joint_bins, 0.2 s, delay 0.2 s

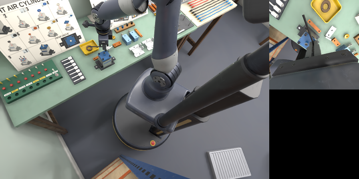R joints 4 26 105 0 49 -41, 429 -27 921, 1 0 -100, 60 -80 1, 4. Torso joints 490. Base. Camera 75 399 1608, 10 -40 -91, -85 -51 13

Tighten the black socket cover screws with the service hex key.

128 129 128 128 128 158 0 128 128 128 128
